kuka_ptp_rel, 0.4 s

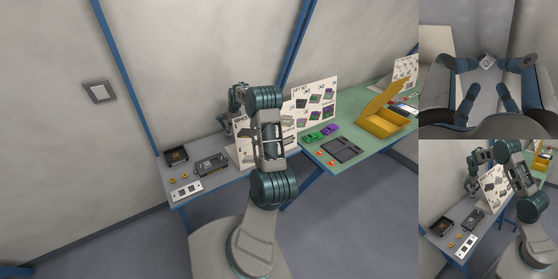R joints 37 -32 41 83 1 46 25, 687 -147 86, 16 -3 -99, 85 -51 15, 52, tips 0 -36 158, 35 0 157, 0 35 158, -35 0 158. Torso joints 590. Base. Camera 17 145 761, 66 -15 -74, -23 -97 0

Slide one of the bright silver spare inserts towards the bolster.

PTP_REL {A1 -0.80, A2 1.35, A3 1.88, A4 -2.54, A5 -0.45, A6 2.22, A7 -0.25}
